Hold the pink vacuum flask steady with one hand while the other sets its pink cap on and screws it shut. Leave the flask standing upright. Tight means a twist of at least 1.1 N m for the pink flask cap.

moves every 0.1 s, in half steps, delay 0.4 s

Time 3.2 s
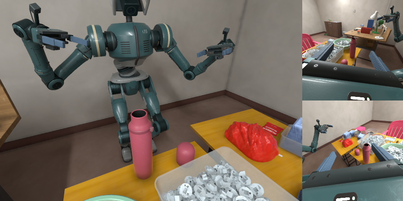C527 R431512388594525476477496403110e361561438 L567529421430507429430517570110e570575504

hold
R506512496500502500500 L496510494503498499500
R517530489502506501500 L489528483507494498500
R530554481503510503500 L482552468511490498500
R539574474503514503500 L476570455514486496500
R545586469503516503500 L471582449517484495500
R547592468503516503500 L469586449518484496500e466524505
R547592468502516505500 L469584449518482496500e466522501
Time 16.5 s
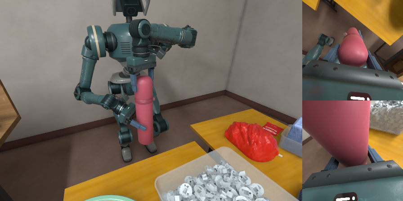C527 R494602388586543474470501404076e390587451 L489556387500600501416500446077e543512438

L502506501499608502500
L500506500499610502500
L500506500500610500500
L500506500498608499500
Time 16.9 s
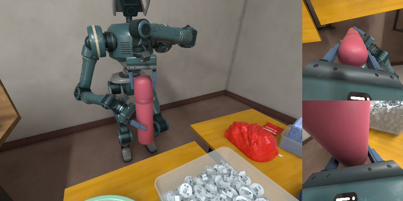C527 R494602388586543474471501404076e390587451 L489556387500600500400500510077e543512438

L502506501497608501500
L503506499499610502500
L503506499500610500500
L500506500498608499500
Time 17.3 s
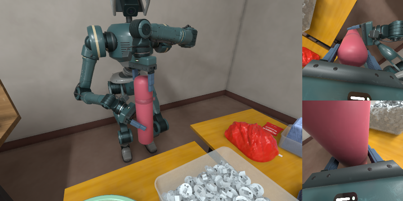C527 R494602388587543474471502404076e390587451 L489556387500600500442500582077e543511438

L502506501498608499500
L503506499498610499500
L503504499498606499500
L503504499498594499500
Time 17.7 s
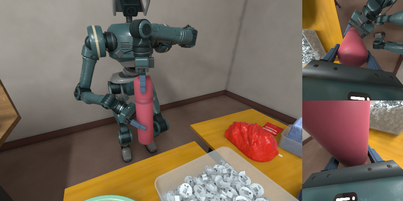C527 R494602388586543474471502404076e390587451 L489556387499600500506500600077e543511438

L503504499500582500500
L503504499500564500500
R499494504 L502504501499552497500
L501504503499534497500
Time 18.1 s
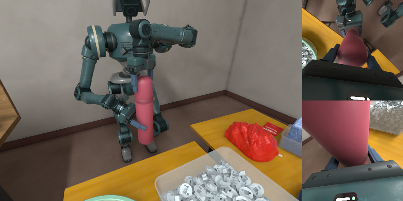C527 R494602388587543474471501404076e390587451 L489557387500600500578500562077e543511439

hold
L501504503501514498500
hold
L501504503501512498534
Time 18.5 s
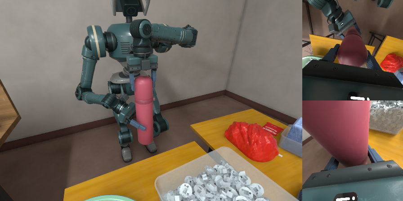C527 R494602387585543470467501406076e391588453 L490557386499600500594501533077e544511439

L501502503501512498500
L500498500
L500494500
L499488502
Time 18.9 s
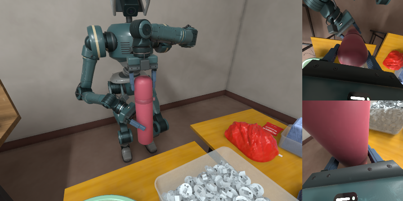C527 R493602387585543470467500406076e391588453 L490557386499600500596501529077e544511439

L499472502
L499452502
L499428502
L501412503499502502500e494438506
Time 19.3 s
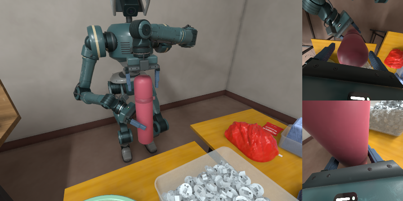C527 R494601388587542474471500404076e390587451 L490556387500600500597500525110e543511438

L511424506491500507500e524450515
R498496499 L524450511482500515500e565476527
R496496486500508500500 L535476515476500519500e586504533
R492492469498516499500 L538490518473500522500
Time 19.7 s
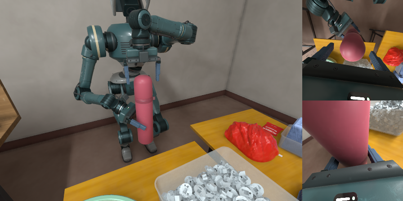C527 R494602388587542474471500404076e390587451 L490547387500600500597500524110e542506439

R485490452498526499500 L536496519471500522500
R483488434500534500500 L538496518473498522500e583542547
R487488417500536500500 L538496518473498522500
R493490402499534497500 L538496518472500524500
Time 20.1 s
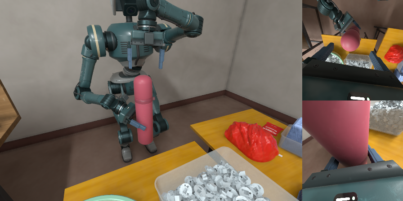C527 R493601385586542471467500405076e391587452 L495535389489598487596514523110e558501446

R500494394499532497500 L538494520471500522500
R505494391498528499500 L538494520473500522500
R508498401498522499500 L538494520473500522500
R504504417498518499500 L538492518473500522500
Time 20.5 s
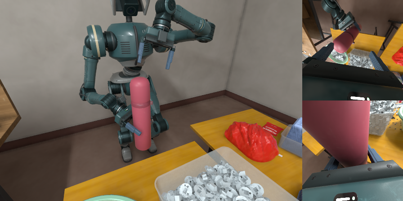C527 R491600371576543452447500415076e402590453 L503535393473591467592534518110e575510457

R502518446500512500500 L538492520473500522500
R504526472500506500500 L538492520473500522500
R502528488 L532494518477500517500
R501520496 L521494512483500513500
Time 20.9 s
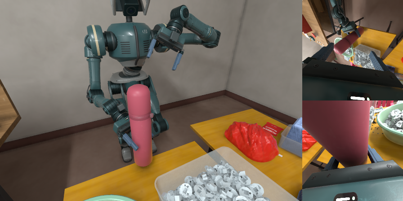C527 R492601349567542438432500426076e415589444 L510533397459576450585551509110e588519472

R499512497 L511496506
R500508500
R500506500 L500500500500500500500
hold
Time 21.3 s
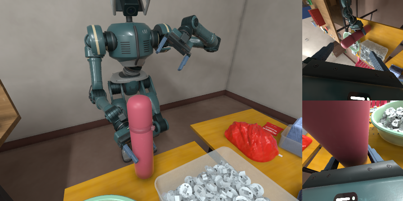C527 R493606344564542436429500429076e417589442 L517532400450561439578563500110e593525485

hold
R500506500502500501534
R500504500
hold
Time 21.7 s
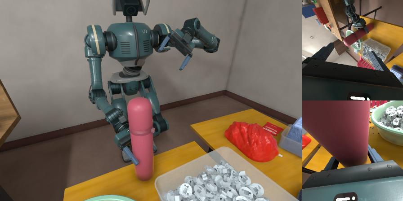C527 R493607343564541435429500429076e417588442 L518531401449557436576565497110e594526488

R497496503
R486490514
R470484530
R450476550
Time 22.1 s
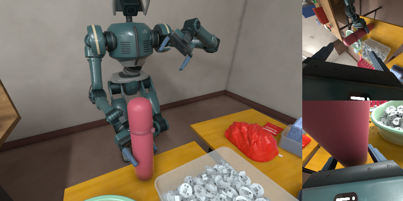C527 R493608343564542436429500429091e417588442 L518532401449557436576565498110e594526488

R437468564
R432466571
R435466568
R446472557
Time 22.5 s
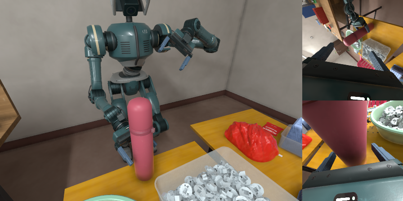C527 R488605347564542436429500430110e412590447 L518531401449557436576565498110e594526488

R462478542
R480488520
R494496506
hold
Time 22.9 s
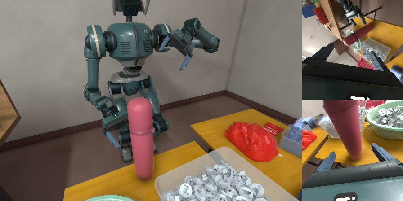C527 R476599360564542436429500430110e402591457 L518531401449557436576565497110e594526488

hold
R500500500
hold
hold
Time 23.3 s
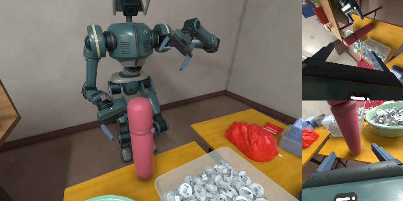C527 R471596365564542436429500430110e397590462 L518531401449557436576565498110e594526488

hold
hold
hold
hold
